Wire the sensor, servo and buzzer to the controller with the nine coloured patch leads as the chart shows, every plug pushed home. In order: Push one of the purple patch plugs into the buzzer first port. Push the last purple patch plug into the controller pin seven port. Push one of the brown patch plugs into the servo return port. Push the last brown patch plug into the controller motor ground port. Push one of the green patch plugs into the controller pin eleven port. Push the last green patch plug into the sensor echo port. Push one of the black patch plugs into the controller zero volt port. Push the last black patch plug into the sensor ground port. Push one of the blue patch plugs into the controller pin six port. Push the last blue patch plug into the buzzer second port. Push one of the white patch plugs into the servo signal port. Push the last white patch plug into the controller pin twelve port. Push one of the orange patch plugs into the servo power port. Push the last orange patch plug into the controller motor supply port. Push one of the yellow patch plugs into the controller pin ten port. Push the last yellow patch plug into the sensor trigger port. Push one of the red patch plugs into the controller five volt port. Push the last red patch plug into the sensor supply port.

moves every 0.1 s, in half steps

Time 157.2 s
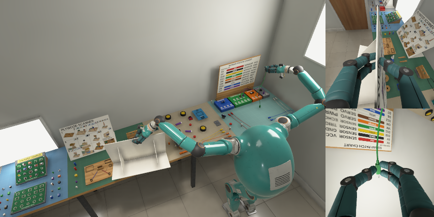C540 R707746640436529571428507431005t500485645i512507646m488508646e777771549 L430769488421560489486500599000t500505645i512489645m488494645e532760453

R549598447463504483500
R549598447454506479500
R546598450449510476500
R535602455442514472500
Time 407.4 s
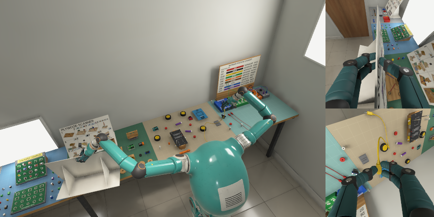C540 R610802587452587512412453491005t500487644i512509646m488510646e684796542 L342769458421560489486500599000t500505645i512489645m488494645e444760422

R503438500523476531500
R506404500539466546500
R507386499550462549500
R504380499557462545500
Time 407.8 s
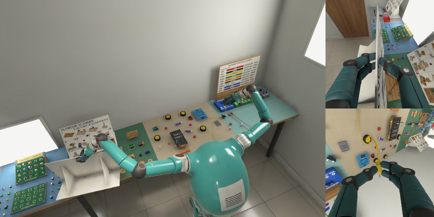C540 R610783587426565518434437458005t500487644i512509646m488510646e681807545 L342769458421560489486500599000t500505645i512489645m488494645e444760422

R501380501558466534500
R500380503557470521500
R498384507553474508500
R494394511545478499500e493408507
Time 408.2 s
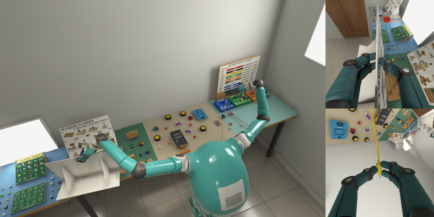C540 R610757588412543521459454421005t500487644i512509646m488510646e676801551 L342769458421560489486500599000t500505645i512489645m488494645e444760422

R494406514537484493500e497404494 Le500498500
R496420514530492494500e492416494
R496430514524496494500e489430494
R498434515523500495500e485436498
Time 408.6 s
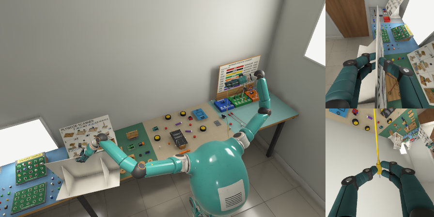C540 R609740591412542522464473410005t500487644i512509646m488510646e674782550 L342769458421560489486500599000t500505645i512489645m488494645e444759422

R501428518523510495500e474442507
R500422521522522494500e464444514
R500416521520530493500
R502410526517538492500
